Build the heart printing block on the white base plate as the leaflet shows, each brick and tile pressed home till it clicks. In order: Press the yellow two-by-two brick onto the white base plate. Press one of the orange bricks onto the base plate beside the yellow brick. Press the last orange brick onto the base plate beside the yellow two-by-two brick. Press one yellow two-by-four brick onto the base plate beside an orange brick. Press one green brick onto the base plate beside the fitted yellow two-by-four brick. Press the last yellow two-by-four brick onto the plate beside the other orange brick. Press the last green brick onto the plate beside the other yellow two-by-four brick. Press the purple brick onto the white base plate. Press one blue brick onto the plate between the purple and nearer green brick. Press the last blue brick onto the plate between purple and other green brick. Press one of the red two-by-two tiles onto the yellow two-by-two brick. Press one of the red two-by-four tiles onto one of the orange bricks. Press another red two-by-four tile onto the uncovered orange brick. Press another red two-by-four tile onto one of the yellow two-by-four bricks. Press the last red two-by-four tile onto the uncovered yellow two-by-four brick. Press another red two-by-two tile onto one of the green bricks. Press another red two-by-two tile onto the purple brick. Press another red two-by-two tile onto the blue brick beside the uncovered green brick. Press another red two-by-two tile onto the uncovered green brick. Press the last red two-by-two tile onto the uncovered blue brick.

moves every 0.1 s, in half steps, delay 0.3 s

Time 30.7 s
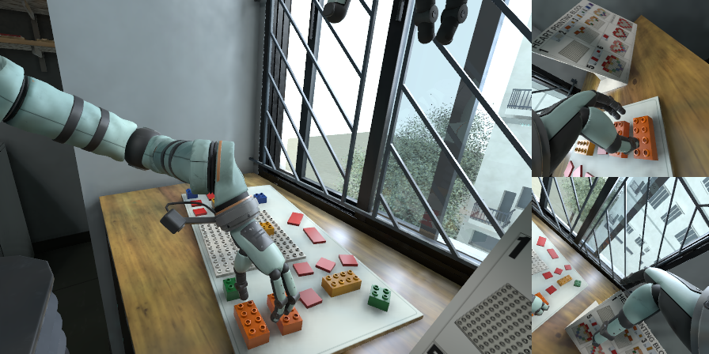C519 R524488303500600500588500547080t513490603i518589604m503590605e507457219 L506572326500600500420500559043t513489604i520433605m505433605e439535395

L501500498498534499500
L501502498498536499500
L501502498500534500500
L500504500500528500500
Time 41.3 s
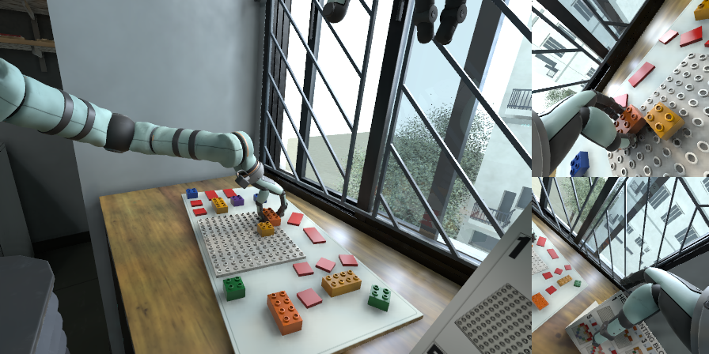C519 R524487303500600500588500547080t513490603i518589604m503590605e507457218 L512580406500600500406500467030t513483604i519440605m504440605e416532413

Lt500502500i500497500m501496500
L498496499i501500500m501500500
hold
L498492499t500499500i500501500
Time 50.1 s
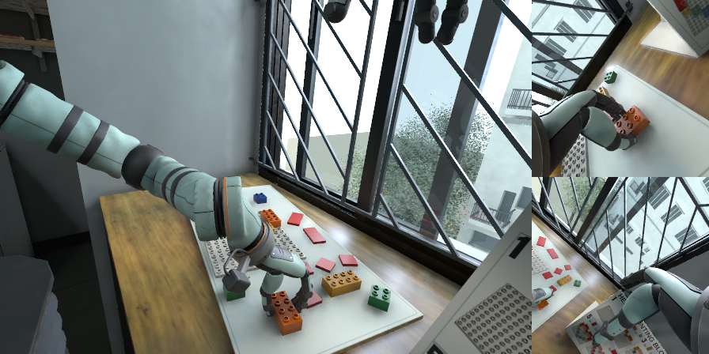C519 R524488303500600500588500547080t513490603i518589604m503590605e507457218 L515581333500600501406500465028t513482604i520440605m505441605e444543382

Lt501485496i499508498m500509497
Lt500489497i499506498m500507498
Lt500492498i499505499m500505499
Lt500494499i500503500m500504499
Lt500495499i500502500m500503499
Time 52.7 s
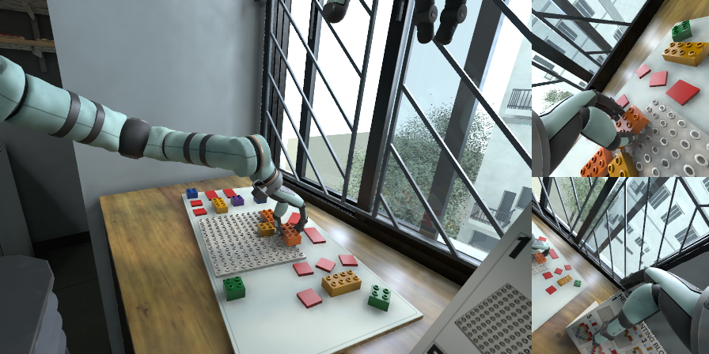C519 R524488303500600500588500547080t513490603i518589604m503590605e507457218 L522578385500600500405500468025t513480604i519442605m504442605e429533405

hold
L495500496
L492500493500498500500
L492500493
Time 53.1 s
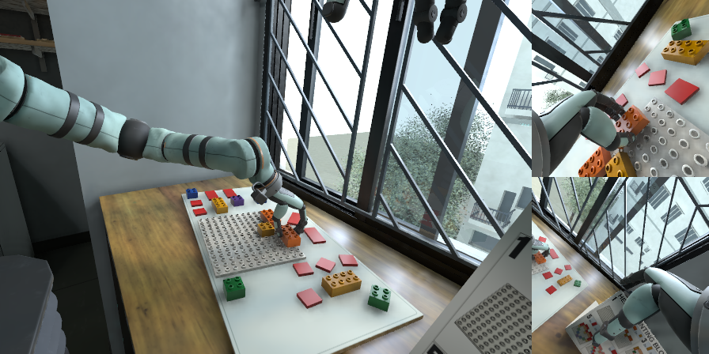C519 R524488303500600500588500547080t513490603i518589604m503590605e507457218 L521578385500600500405500468025t512480604i520442605m504442605e429534405

L493502494
L495504494
L497508497
L497514497
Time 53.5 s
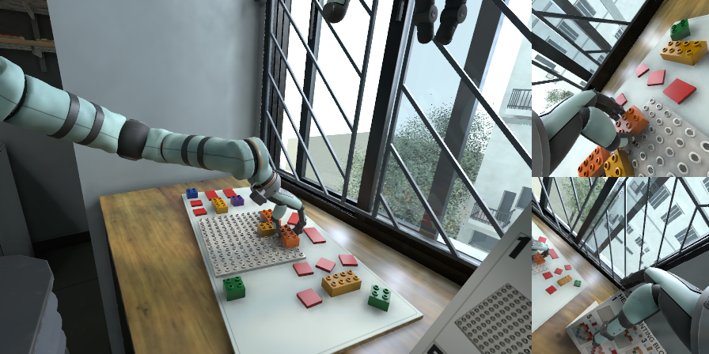C519 R524488303500600500588500547080t513490603i518589604m503590605e507457219 L521578384501600501405501467025t512480604i520442605m504442605e428534405

L497518497
L497522497
L496526499t505467487
L496528499
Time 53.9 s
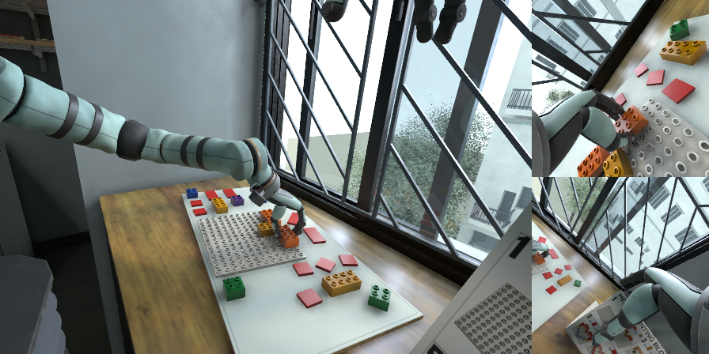C519 R524487303500600500588500547080t513490603i518589604m503590605e507457219 L521579384501600501406501467025t511480604i520442605m504442605e428534405

hold
hold
hold
hold
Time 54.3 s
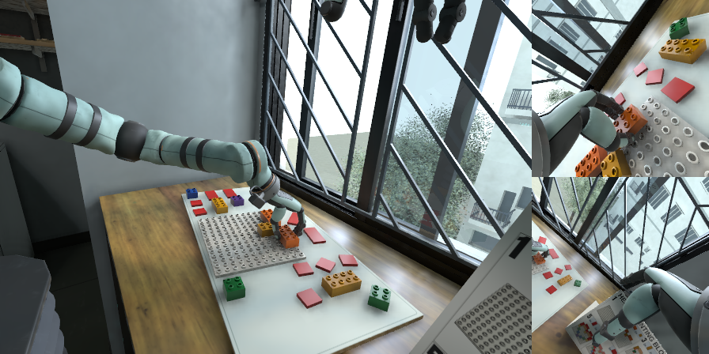C519 R524488303500600500588500547080t513490603i518589604m503590605e508457219 L521580384501600501405501467025t511480604i520443605m504443604e428535404

L496506499
L496496499t503474492i499513497m500513496
L497496497t501491498i500504499m500505499
Lt500501500i500499500m500500499
Lm500499500
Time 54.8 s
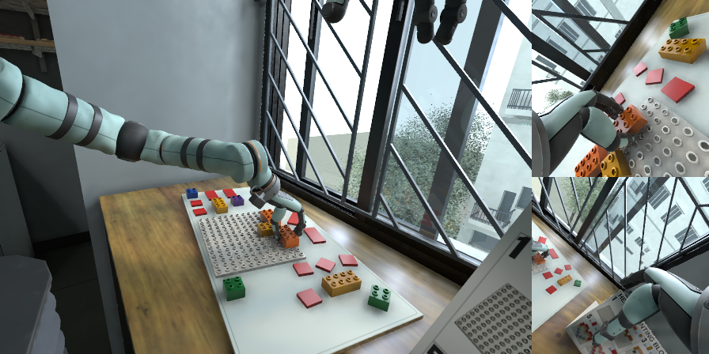C519 R524488303500600500588500547080t513490603i518589604m503590605e508457219 L521580384501600501405501467025t512480604i520442605m504443605e428535404

Lt500501500i500498500m500498500
L496496499t500502500i500498500m500498500
Lt500506500i500495500m500495500
Lt500504500i500494500m500494500
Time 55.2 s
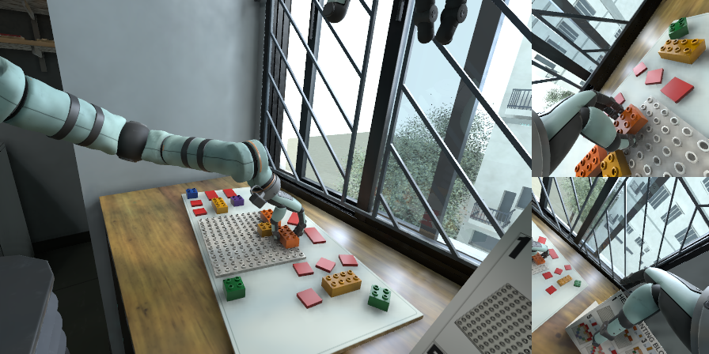C519 R524488303500600500588500547080t513490603i518589604m503590605e507457218 L521580384500600501405501467030t512483604i520440605m504441605e428535405

Lt501502500i500496500m501496500
Li500499500m501499500
Li500501500m501501500
L498492499t500499500
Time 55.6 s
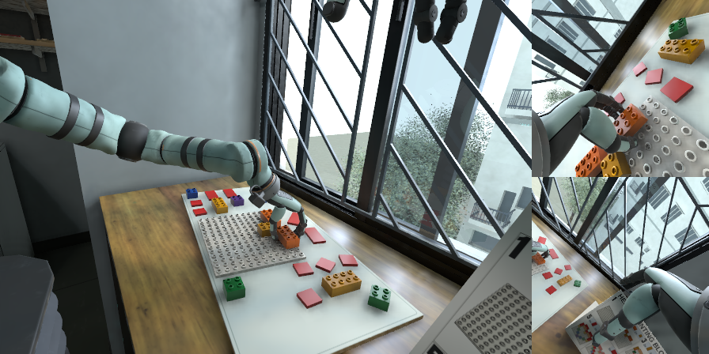C519 R524487303500600500588500547080t513490603i518589604m503590605e507457218 L520579384500600500405500468039t512487604i520435605m504435605e428535405

L498488499t500497500i500502500m500502500
Lt500495500i500505500m500504500
Lm500504500
Lt500496500i500505500m500504500
Lt500496500i500505500m500504500
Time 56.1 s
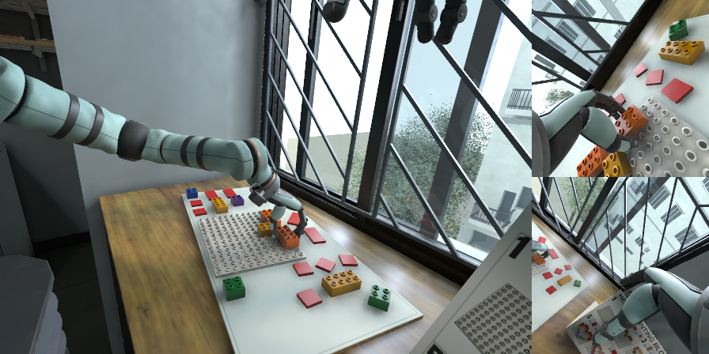C519 R524488303500600500588500547080t513490603i518589604m503590605e507457218 L520578384500600500405500468037t512485604i520436605m505436605e428534405

Lt500499500i500499500m500504500
Lt501494499i499503499m500502499
Lt502481495i499510498m500508497
Lt503470489i498516496m499513495
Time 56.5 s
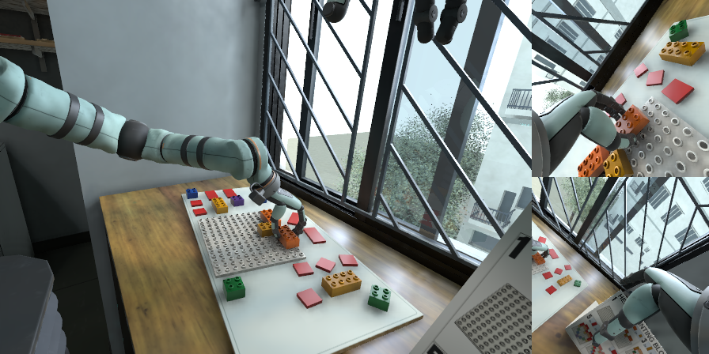C519 R524488303500600500588500547080t513490603i518589604m503590605e507457218 L520578384500600500405500468029t513482604i520439605m505441605e428534405

Lt503468487i498517495m499515494
Lt503468487i498518495m499517494
hold
hold
Li498518494
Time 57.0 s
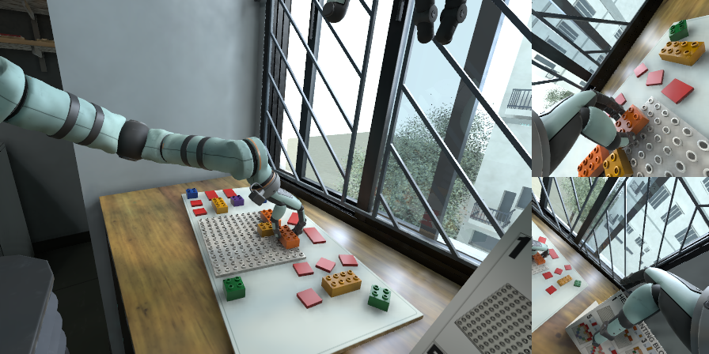C519 R524488303500600500588500547080t513490603i518589604m503590605e507457218 L520578384500600500405500468025t513479604i520441605m505441605e428534405

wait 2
L498498499
L498500499
hold
L498502499
L498504499
L498508499
L498512499
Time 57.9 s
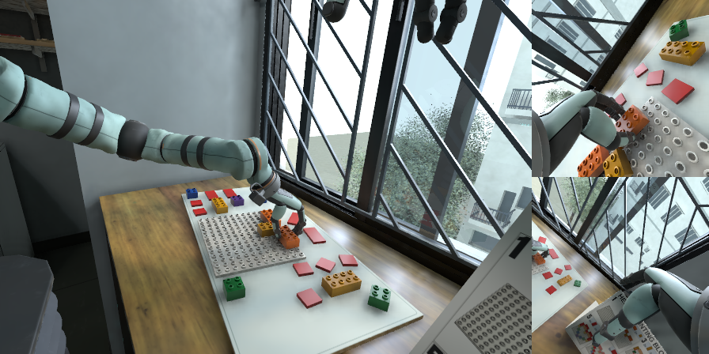C519 R524488303500600500588500547080t513490603i518589604m503590605e507457218 L520578384500600500405500467025t513480604i520441605m505442605e428534405

L498518499
L498522499
L498524499499502502500
L496524499
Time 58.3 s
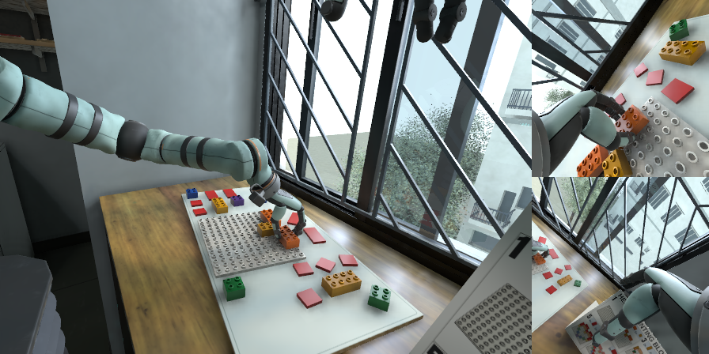C519 R524487303500600500588500547080t513490603i518589604m503590605e507457219 L521579384501600501405501467025t513480604i520442605m505442605e428535404

L496520499
hold
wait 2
L496506499t502482495i499508498m500508498
L496496499t500499500i500500501m500501500
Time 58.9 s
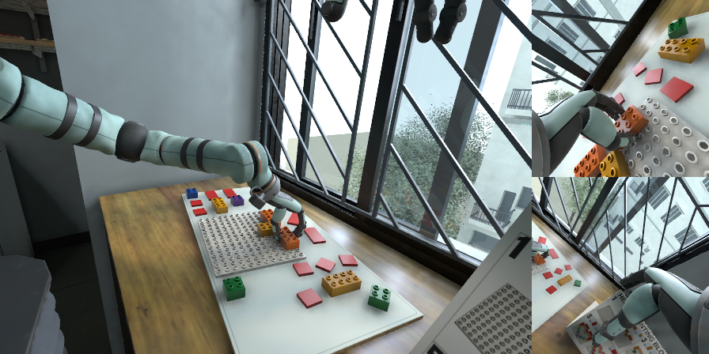C519 R524488303500600500588500547080t513490603i518589604m503590605e508457219 L521580384501600501405501468025t513480604i520442605m505443604e429535404

L496496499t500501500i500499500m500499500
L496496499t500501500i500499500m500499500
L496494499t500501500i500498500m500498500
L496490499t500502500i500498500m500498500
L496474499t500505500i500494500m500494500
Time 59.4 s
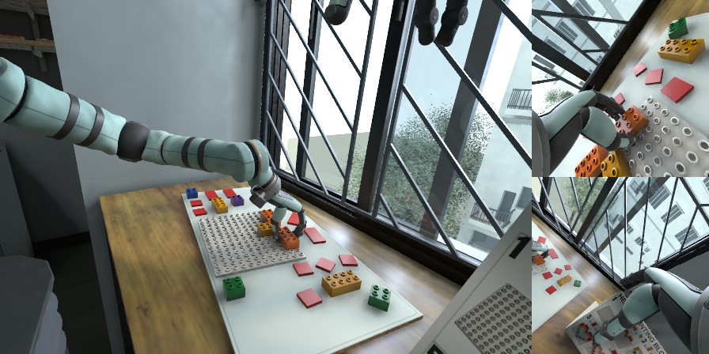C519 R525488304500600500588500547080t513490603i518589604m503590605e508457219 L521580384500600500405500468029t513482605i520441605m505441605e428535405

L502458494t500503500i500496500m500496500
L516456475500498500500t500507500i500492500m500492500
L529462452t500511500i500488500m500488500
L540476435500498500500t500515500i500484500m500484500
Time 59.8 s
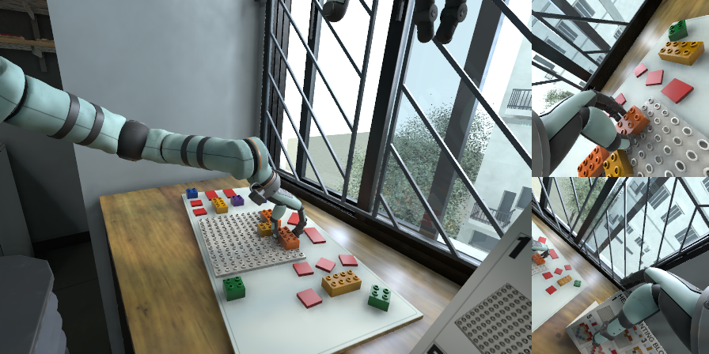C519 R524487303500600500588500547080t513490603i518589604m503590605e507457218 L520577384500600500405500468035t513485605i520437605m505438605e428534405

L547490426t500514500i500487500m500487500e563494450
L548496422500498500500i500494500e563492443
L545496424
L541498431501498498500
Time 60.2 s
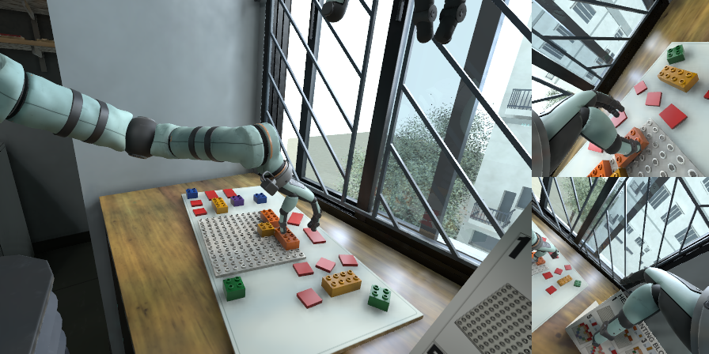C519 R524487304500600500588500547080t513490603i518589604m503590605e507457218 L526570375500600500406500467059t513496605i520423606m505424605e437532400

L536502440
L529508452
L519514464
L510518480
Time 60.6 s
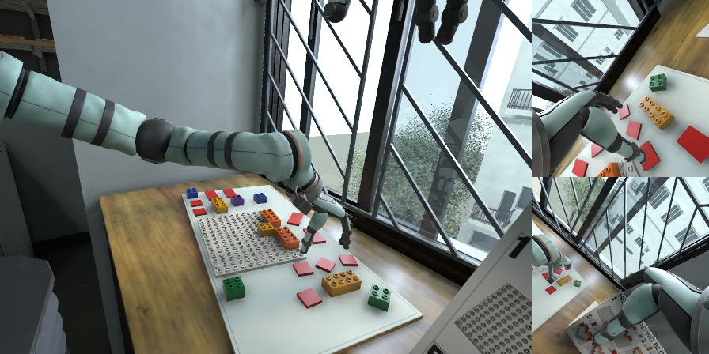C519 R524488303500600500588500547080t513490603i518589604m503590605e507457219 L538570357500600500406500465075t513505605i520417606m505417605e452530384

L502516494
L498510499498498499500
hold
hold
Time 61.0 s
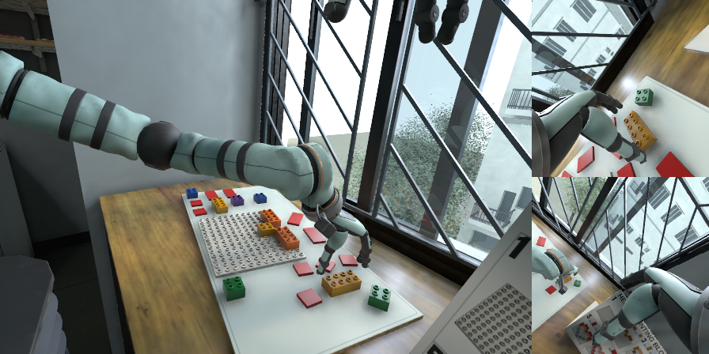C519 R524488303500600500588500547080t513490603i518589604m503590605e507457219 L542573350500600501406500465075t513505605i520417606m505417605e454530379

hold
L499510502501498498500
L501524502501494498500t500498500i500502500m500503500
L499524502t500495500i500504500m500505500
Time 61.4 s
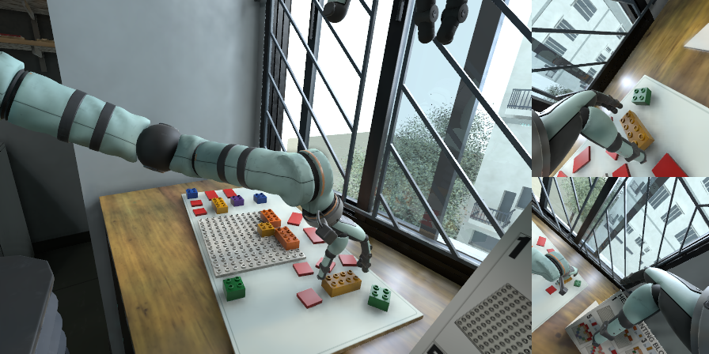C519 R524488303500600500588500547080t513490603i518589604m503590605e507457218 L543575350500600500407500465075t513505605i520417606m505417605e454531378

L498518501m500505500
L498508501t500496499i500503499m500505500
L496500499500500500500t500496500i500503500m500504500
Lt500496500i500504500m500503500
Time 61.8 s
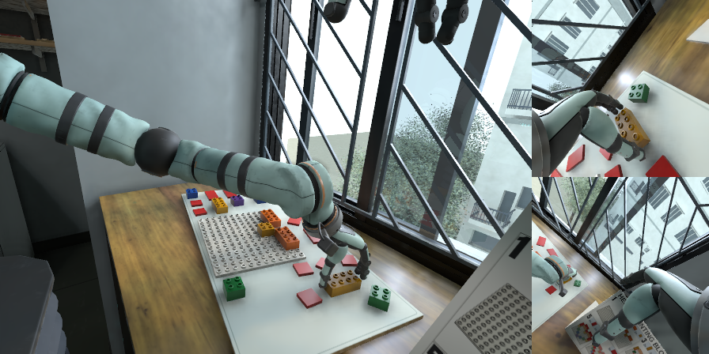C519 R525488303500600500588500547080t513490603i518589604m503590605e507457218 L543580350500600500408500462067t513501605i520421606m505421605e454533376

Lt500490501i500504501m500505500
L498496501t501477499i499510500m500511499
Lt502466495i499516499m500517497
Lt502468495
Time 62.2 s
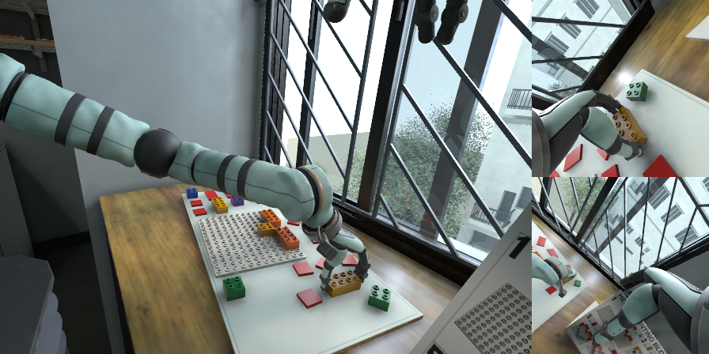C519 R524488303500600500588500547080t513490603i518589604m503590605e507457218 L543581350500600500408500462061t513498605i520424606m505424605e454533376

Lt502470495
Lt501473497i499513500m500514498
Lt501477498i499511500m500512499
Lt500481498i499508500m500510499
Lt500483499m499509499
L498492501t500485499i500507500
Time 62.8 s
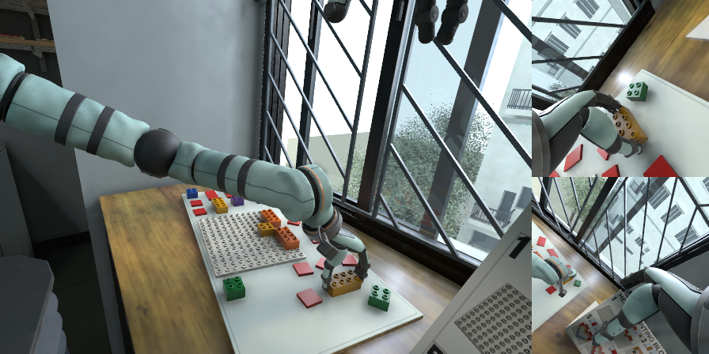C519 R524488303500600500588500547080t513490603i518589604m503590605e507457218 L543581350500600500408500462058t513496605i520425606m506425605e454533376

L498472501t500486499i500506500m500508499
L491452502t500483499i500508500m500510499
L466450517t501471496i499514499m500515497e486490540
L437460536t502464493i499517499m500519496e464500566
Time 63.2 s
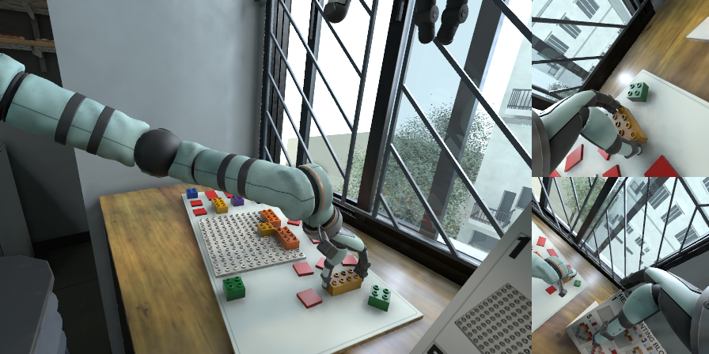C519 R525488303500600500588500547080t513490603i518589604m503590605e507457218 L543579350500600500407500462059t513496605i520425605m505425605e454532377

L417478547499502502500i499517499
L409492553499502502500t503462492i499518498m499520496
L412500551
L420506545499502502500
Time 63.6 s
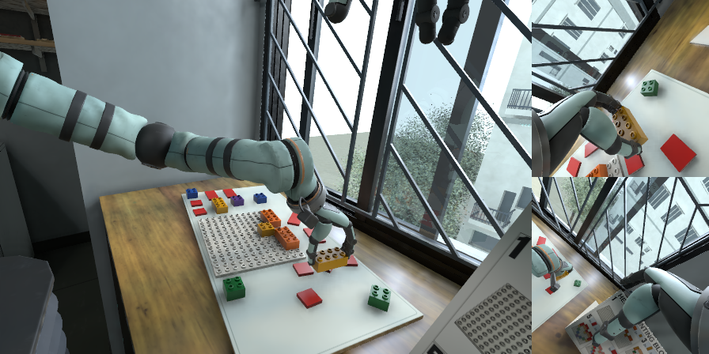C519 R524488303500600500588500547080t513490603i518589604m503590605e507457219 L532571357501600500407501463057t513496605i520426605m506426605e446533389

L440518532
L461530520
L481532509
L493526502
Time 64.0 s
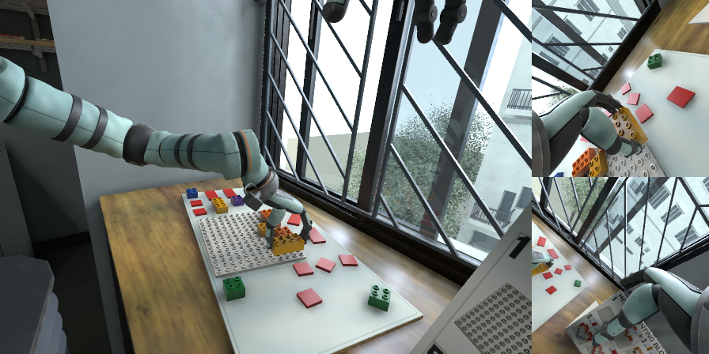C519 R524488303500600500588500547080t513490603i518589604m503590605e507457218 L517572366501600500407501464057t513496605i520426605m505426605e435535400

L498514499
L498502499
hold
hold
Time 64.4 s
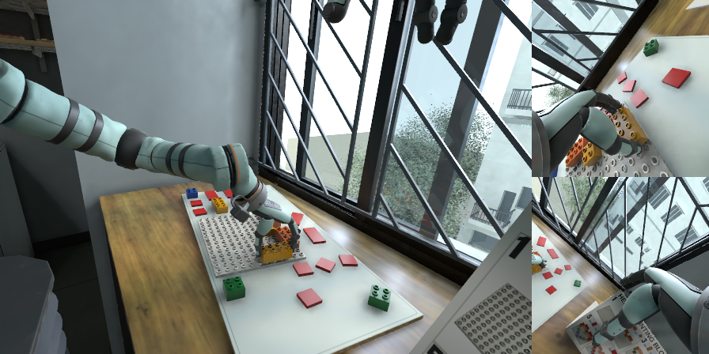C519 R524488303500600500588500547080t513490603i518589604m503590605e507457219 L513578367500600500407500464057t513496605i520426605m505426605e429539402

hold
L499500502
L501500504
L503500505
L503502505
L501504504
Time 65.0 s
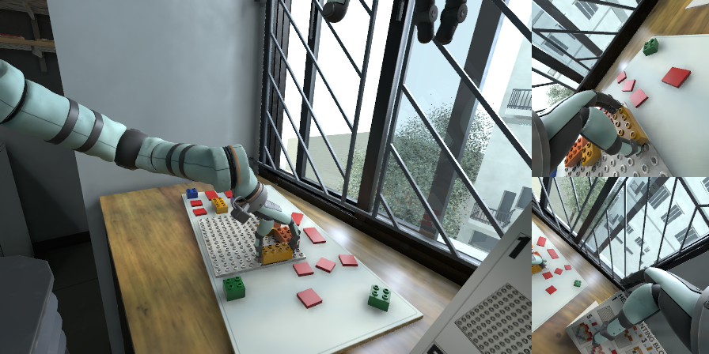C519 R524488303500600500588500547080t513490603i518589604m503590605e507457219 L513578368500600500407500464057t513496605i520426605m505426605e429539402

L499506502
L498512501
L498516501
L498520501
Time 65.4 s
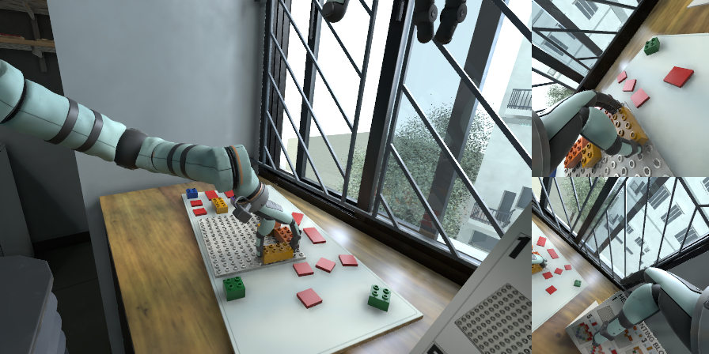C519 R524487303500600500588500547080t513490603i518589604m503590605e507457219 L514579368500600500407500464057t513496605i520426605m505426605e429539402

L498524501
L498520501
L498520501
hold
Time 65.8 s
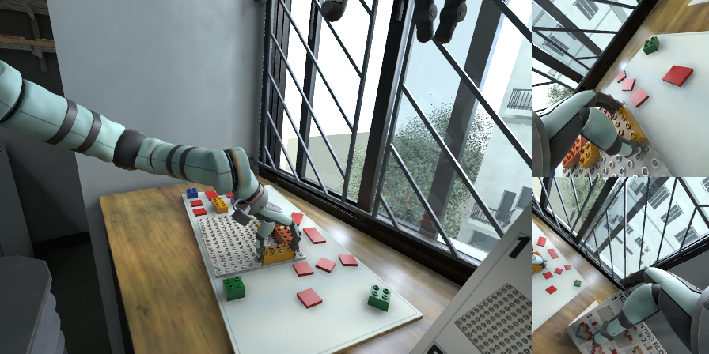C519 R524488303500600500588500547080t513490603i518589604m503590605e508457219 L514580368501600500407501464057t513497605i520427605m505427604e429539401

L496518501
hold
hold
hold
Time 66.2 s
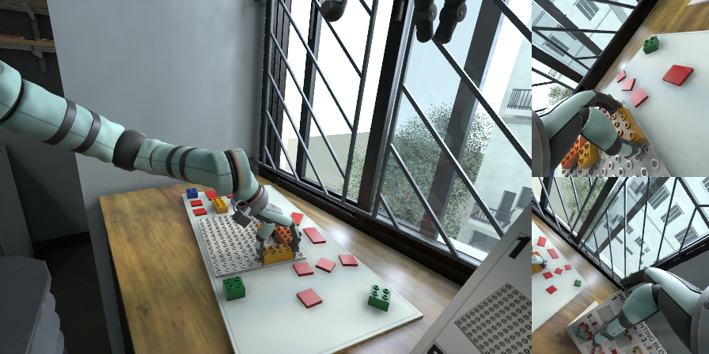C519 R524487303500600500588500547080t513490603i518589604m503590605e508457219 L514580368501600500407501464057t513497604i520427605m505427604e429539401

L496506501t502470496i499513500m500513498
L496496501t500490500i500504500m500505500
L498496501t500501500i500500499m500501500
Lt500502500i500499500m500499500
Lt500501500i500498500m500498500
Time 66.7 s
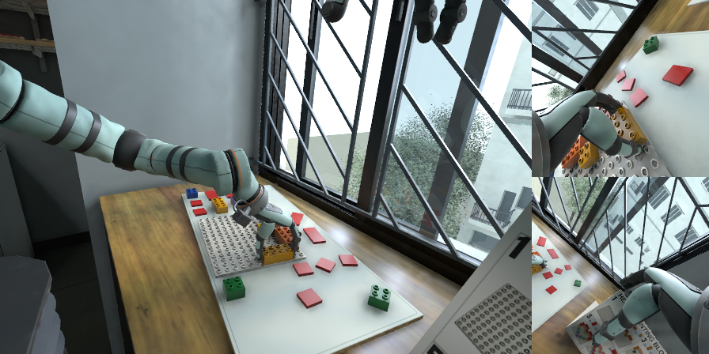C519 R524488303500600500588500547080t513490603i518589604m503590605e508457219 L514580368501600500407501464057t513497604i520427605m505427604e429539401

Lt500501500i500498500m500498500
Lt500504500i500495500m500495500
Li500495500m500494500
Lt500501500m500496500
